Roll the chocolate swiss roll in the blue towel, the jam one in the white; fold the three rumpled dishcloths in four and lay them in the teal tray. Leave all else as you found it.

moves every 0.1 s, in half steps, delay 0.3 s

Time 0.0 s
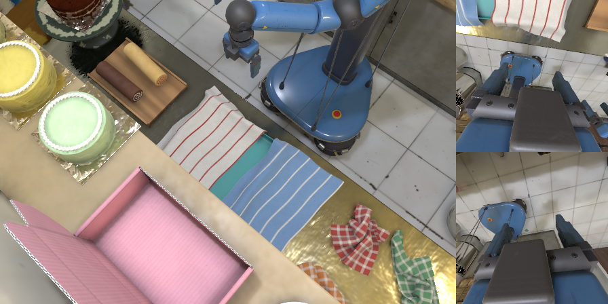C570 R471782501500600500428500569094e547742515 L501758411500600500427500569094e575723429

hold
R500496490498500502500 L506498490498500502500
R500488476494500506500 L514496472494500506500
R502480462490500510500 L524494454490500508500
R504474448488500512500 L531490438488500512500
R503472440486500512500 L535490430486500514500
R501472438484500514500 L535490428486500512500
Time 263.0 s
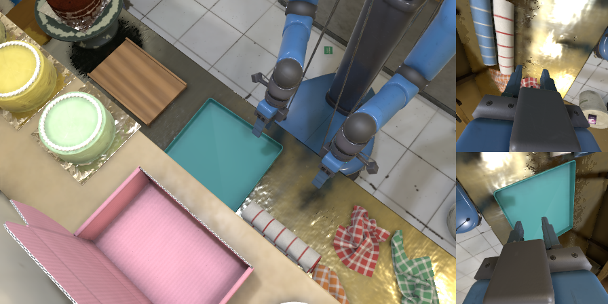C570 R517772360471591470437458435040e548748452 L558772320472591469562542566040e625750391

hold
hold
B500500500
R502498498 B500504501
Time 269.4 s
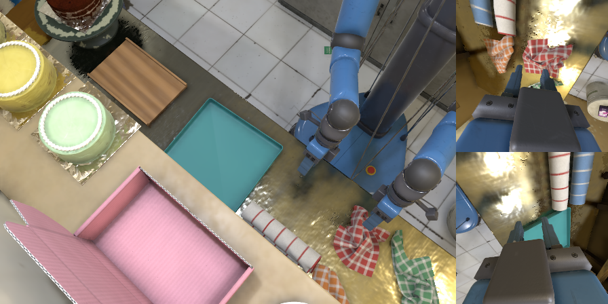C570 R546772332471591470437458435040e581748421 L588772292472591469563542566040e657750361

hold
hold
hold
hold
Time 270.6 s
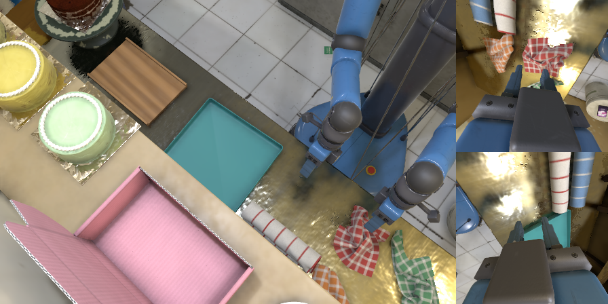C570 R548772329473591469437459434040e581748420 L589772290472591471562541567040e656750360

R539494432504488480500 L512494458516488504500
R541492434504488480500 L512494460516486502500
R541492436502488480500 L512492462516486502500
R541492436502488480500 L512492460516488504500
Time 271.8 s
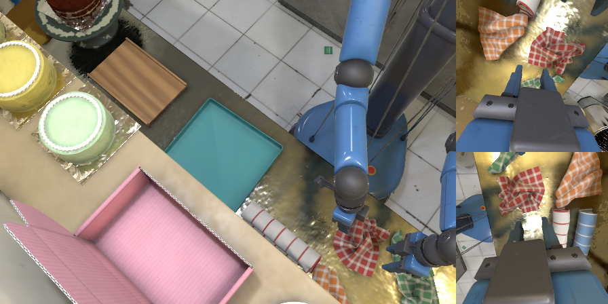C570 R572769289518595476446489417040e575727382 L595769265469595495539517591040e647743335

hold
hold
hold
R500504500 L500504500
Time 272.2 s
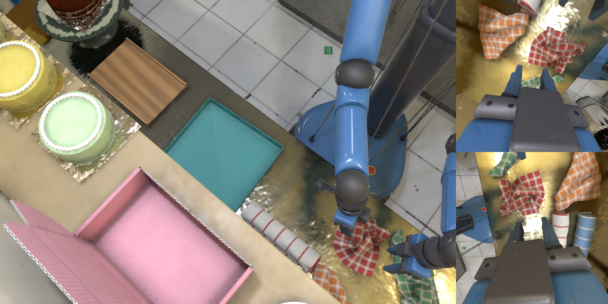C570 R572768288519595476446489416040e575726380 L596768265470595496538516591040e647743333

R500516502e500516500 L500516502e502516502
R500532502e500532500 L500532502e502534500
R500544500e500542500 L500544500e502542502
R500548498e500540500 L500548498e502542502
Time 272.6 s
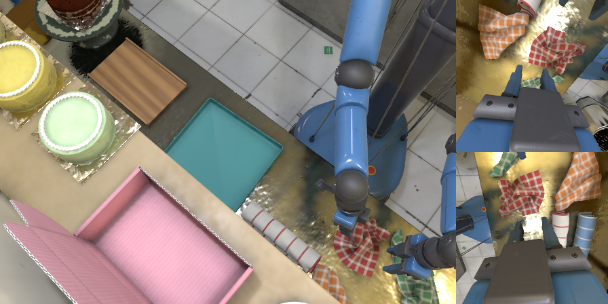C570 R572769288519595476446489416040e575726380 L595769265469595496538516591040e647743334

R500546500e500540500 L500546500e502542502
R500540502e500540500 L500540502e502542500
R500538502e500540500 L500538502e500540500
R500536502e500538498 L500536500e500540500
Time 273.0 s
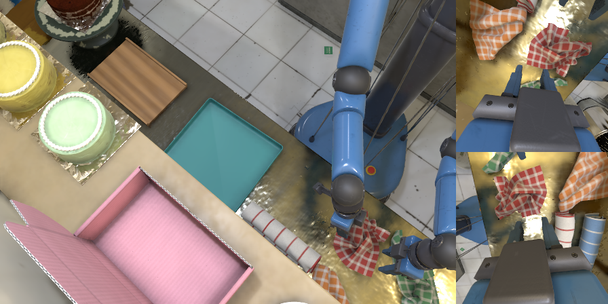C570 R572779288519595476446489416040e575734380 L595779265470595496538516591040e647751334

R500528500e500538498 L500526500e500538496
Re500522496 L500510500e500524496
hold
hold
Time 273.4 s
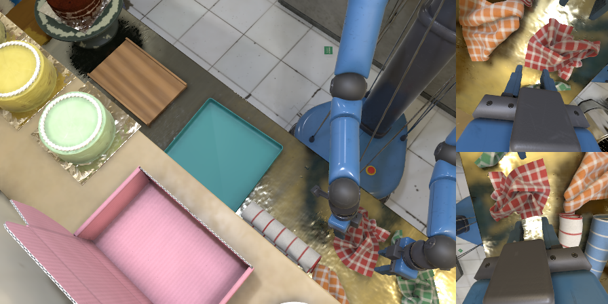C570 R572788288519595476446489416040e575743380 L595788265470595496538516591040e647760334

R502500502
hold
hold
R502510502502498498494 L500510498504500498494
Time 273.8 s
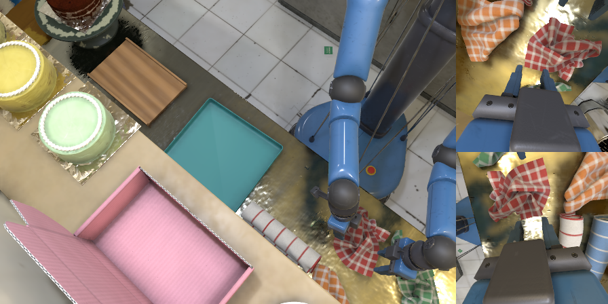C570 R572788288519595476446489416040e575746380 L595788265469595496538516591040e646763333

R504522504504496496500 L498522496506500496500
R506532506506494494500 L496530494508500492500
R506538506508492494500 L496538494510500490500
R506540504508492494500 L496540496512498490500
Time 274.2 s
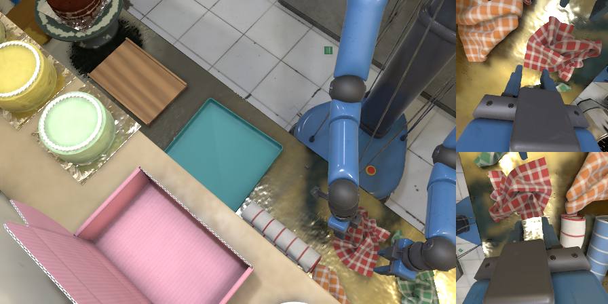C570 R573790289520595477447491416040e575746380 L595790265471596498538514591040e646762333

R506540500506492494500 L498540496512498490500
R506540498504494494500 L498542498508500492500
R506538496 L498540500504500496500
R504536496 L500536502
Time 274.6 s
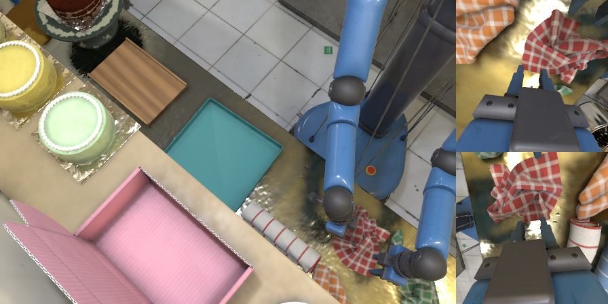C570 R574798289525595484452498412034e574744378 L594798263478597505538504592034e644760330

R506530494500500500500 L500532502
R504522492 L498526502
R502516494 L498518500
R502508496 L500508500
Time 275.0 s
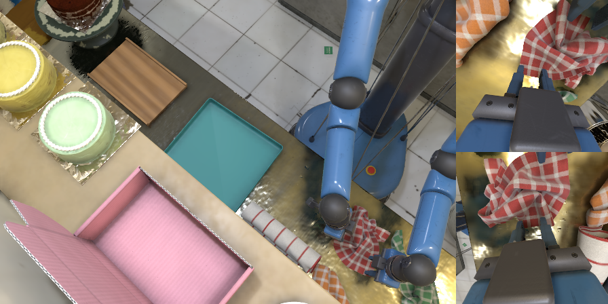C570 R575807288528595486453500412034e573741375 L594807263480598508538500592034e643759328

L500502500
hold
R500500502
hold
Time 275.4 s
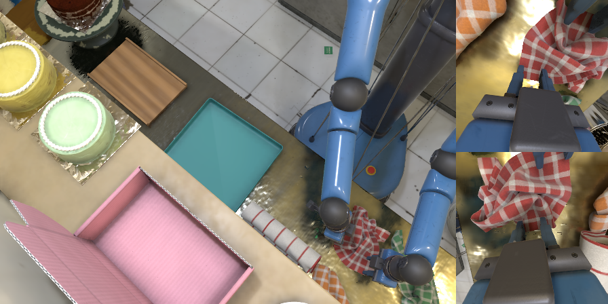C570 R576810287528595486453500412034e573738373 L594810263480598508538500592034e643760329

hold
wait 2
R502502500 L500502502
R502504500 L500504502
R502506498 L500504502
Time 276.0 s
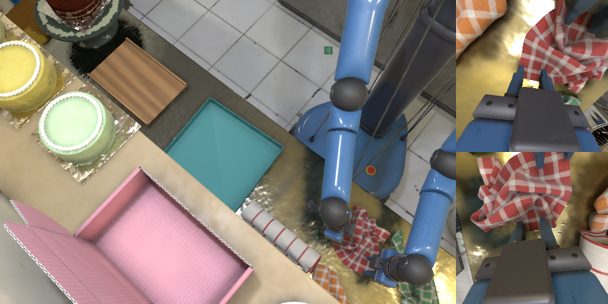C570 R576810287528595486453500412034e573738373 L594810263480598508538500592034e643760329

R502506500500500500490 L498504500500500500490
R502508500500498500490 L498504500500500500490
R502508500502498500490 L498506500500500500490
R502508502502500500490
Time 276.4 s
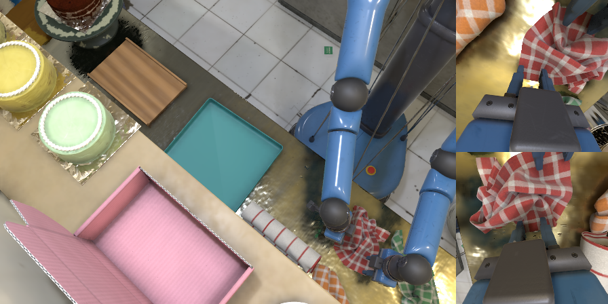C570 R576811287528595485453500412034e573737372 L594811263480598508538500592034e643760329

R500508502500500500493
L500506500500500500493
hold
R502508502
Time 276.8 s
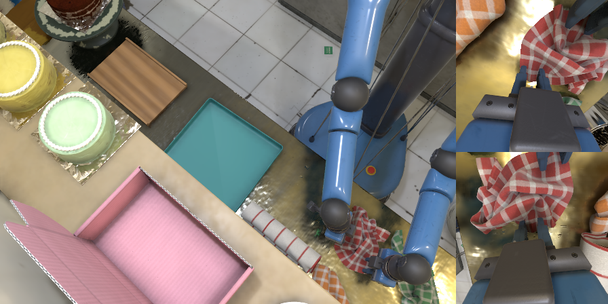C570 R576811287528595486454500411024e573736371 L593811263480598508538500592024e643759329

hold
hold
R502508502502500500491 L500508500500500500491
R502508502502500500491 L500506500500500500491
R500508502502500500495 L500506500500500500495
